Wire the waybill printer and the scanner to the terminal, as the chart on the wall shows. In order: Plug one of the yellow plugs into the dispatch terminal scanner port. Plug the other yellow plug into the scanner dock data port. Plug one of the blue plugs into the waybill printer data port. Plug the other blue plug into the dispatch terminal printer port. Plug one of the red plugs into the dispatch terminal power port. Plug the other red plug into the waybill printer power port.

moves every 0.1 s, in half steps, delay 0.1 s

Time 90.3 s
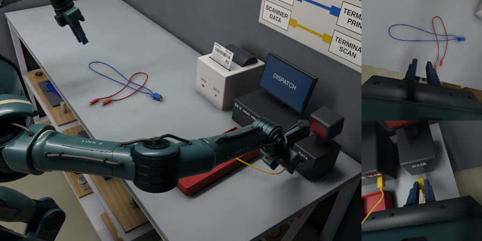C537 R577677431551579534556500417014e488620370 L415646549532595508563485424024e327618554

R511498502
R511500505
R511500505
R510500506
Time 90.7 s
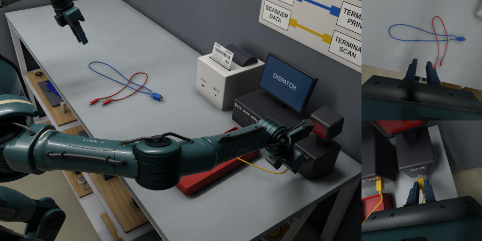C537 R580677431551579534556500417014e489621372 L415646549532595508563485424024e327618554

R510500506
R510500506
R512500508
R513500509
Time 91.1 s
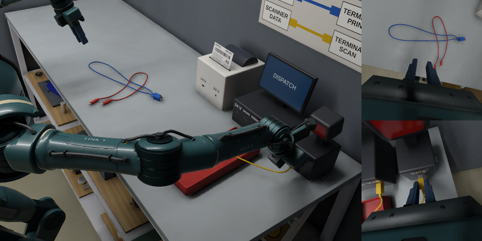C537 R581677432551579534556500417014e490622375 L415646549532595508563485424024e327618554

R513500509
R515500510
R519500512
R522500514
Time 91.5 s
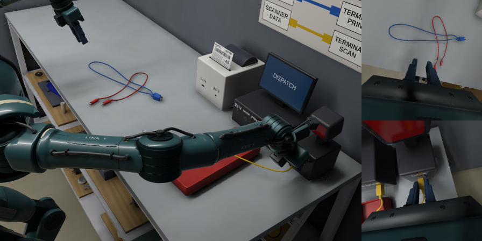C537 R582677433550580533556500417014e490623378 L414646549532594508563485424024e327618554

R522500514
R502502501500500500500
R502502501502500497500
hold
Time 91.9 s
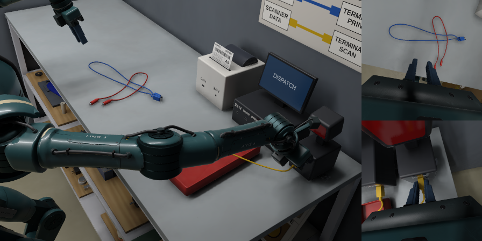C537 R583677433549581533556500417014e491623380 L414646549532594508563485424024e327618554

R503502502501500498500
hold
hold
R502500501502500497500
R498500499
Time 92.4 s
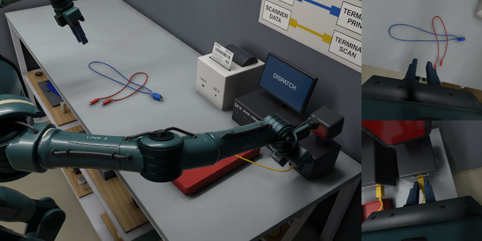C537 R583677433550580534556500417014e490623379 L415646549532595508563485424024e327618554

hold
hold
hold
R498500499500500500516
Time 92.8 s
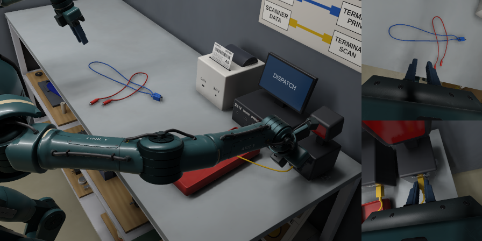C537 R583677433551579534556500417014e490623377 L415646549532595508563485424024e327618554

hold
hold
hold
R493490496 L507502497500504500489
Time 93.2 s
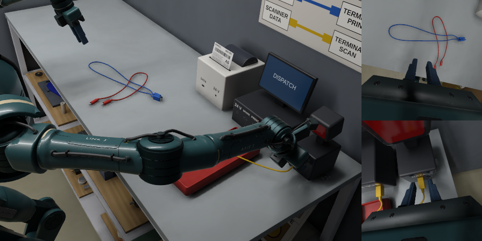C537 R583677433551579534556500417030e490623377 L415646549532595508563485424024e327618554

R480472490 L520506491501510503500
R458456487498500503500 L537510483503520507500
R434448491498498506500 L553512477503528509500
R413450502498498511500 L565516473502534511500
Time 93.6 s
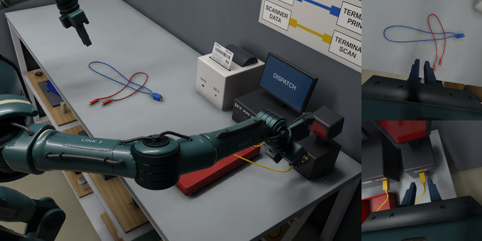C537 R577671431550579534556500417030e489619371 L420648547529595506555488417013e332618554

R399460513497496515500e477472447 L569518470502536511500
R395468523496494517500e480476461 L568518472503536509500
R391470525496494517500e485480471 L568516472505536510500
R391470525496496517500 L568516472506536509500
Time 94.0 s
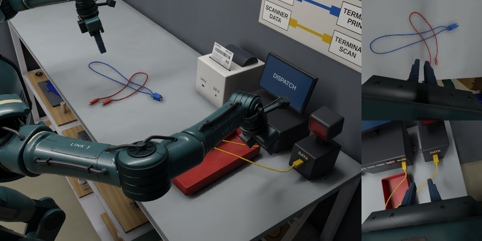C537 R556662434542584534558504419030e484613360 L434651541522597501533494406013e349617555

R391472525496496517500 L568516472506536509500
R391472525495494516500 L567518474506534509500
R393470526495494516500 L567516474507534507500
R390470527495494518500 L569516473507536507500e577492466
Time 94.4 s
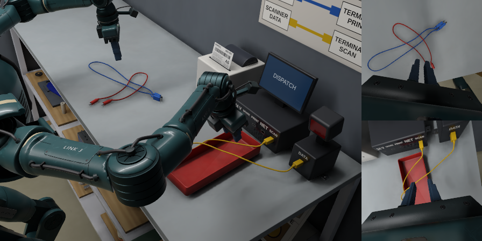C537 R533656439532589533560507421030e482611355 L449655536515599501508500400013e367617551

R391470525495494518500e497478505 L568516475507536507500
R393468526496494517500e497474508 L569516473508536505500
R398472525495496516500e500476512 L567516474511534505500
R411476521496496514500e500480514 L569516473511536505500
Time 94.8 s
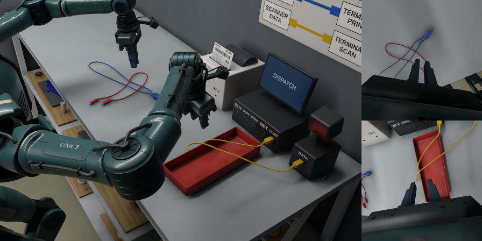C537 R511650444520593531562512422030e481607355 L463658530511599503481505402013e383616543

R434482514497496512500 L571516474509536504500
R461488508 L570518476509536504500
R482496505 L570526476511536505500
L561540480509530504500
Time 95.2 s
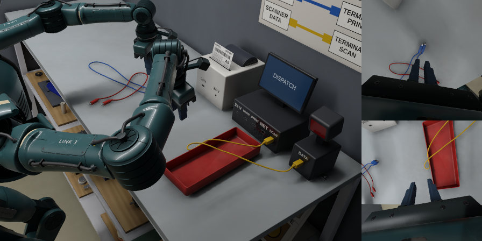C537 R499646447514595530562515423030e481604357 L478662525508599508456511411013e398616530

L546560487506522502500
L528566497504512500500
L513556499503506499500
L504536500
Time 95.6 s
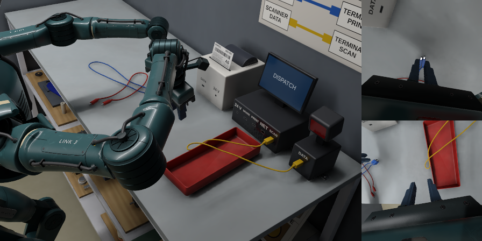C537 R499647447514595530562515423030e481604357 L486674522507599511443513419013e407622518

hold
L499504502
hold
hold
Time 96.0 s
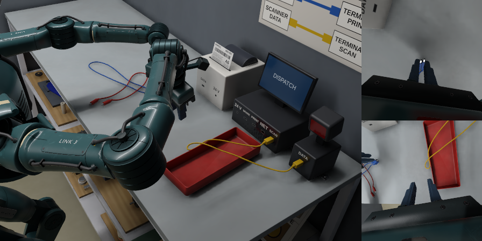C537 R499647447514595530562515423030e481604357 L486677522508599512443514419013e407624518

L511520498501500498500
L520540494500500496500
L519550493
L510546499
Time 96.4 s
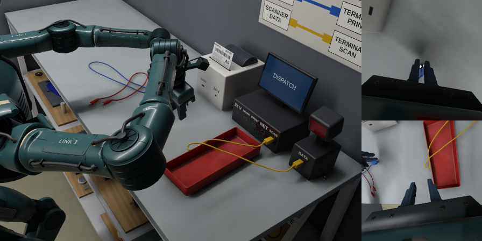C537 R499647447514595530562515423030e481604357 L489682522509599512443515419013e409627516

L500534507
L491520511
L487508513e488498523
L485502512e484492525
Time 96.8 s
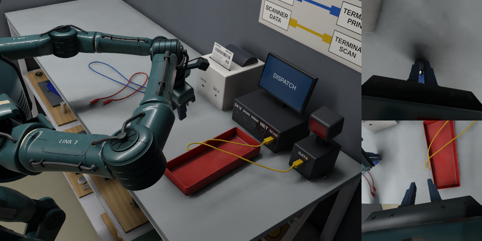C537 R499647447514595530562515423030e481604357 L489688523510599512443515419013e409631516

hold
L494502506
hold
hold
L496502502
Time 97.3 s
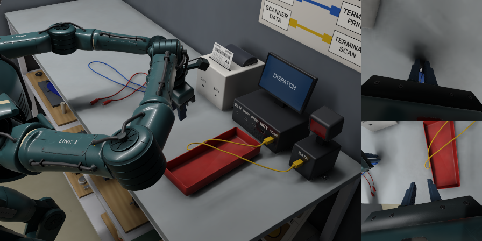C537 R499647447514595530562515423030e481604357 L487688524510599512443515419013e407630519

L495500504502500501487
hold
hold
hold
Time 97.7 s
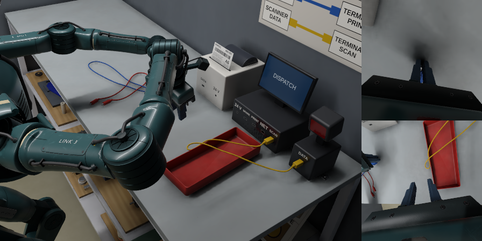C537 R499647447514595530562515423030e481604357 L486688525510599512443515419004e406630520

hold
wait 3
L499498497
hold
hold
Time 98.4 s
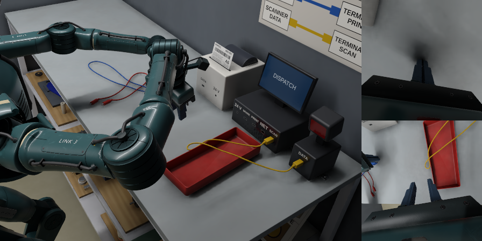C537 R499647447514595530562515423030e481604357 L486688525510599512443516419003e406629520

hold
L500478500
L499450497500498500500
L497422493497496501500
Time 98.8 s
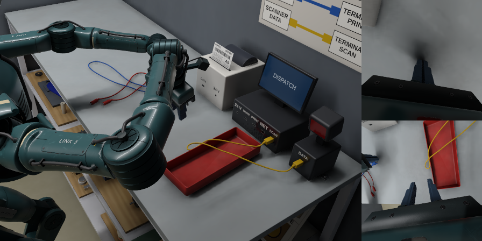C537 R499647447514595530562515423030e481604357 L486685524510599512443516419003e406629520

L495408490493492503500
L495414485485482505500
L497434479480474506500
L493454477478472508500
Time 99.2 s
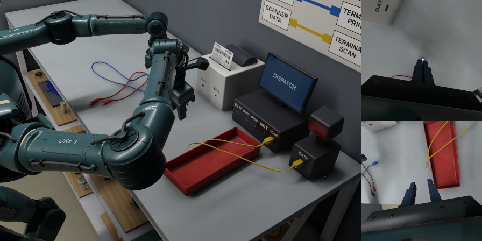C537 R499647447514595530562515423030e481604357 L486668522507600506451508413003e407621519

L491466477478470508500
L489472476477470507500
L489476476477470507500
L491478477476470504500
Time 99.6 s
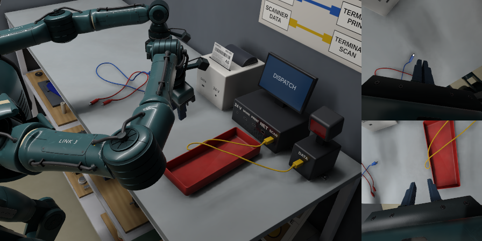C537 R499647447514595530562515423030e481604357 L484660517503599490471491405003e409618515

L493478477476470504500
L498478477477472502500
L502478478476470501500
L506480480476470501500
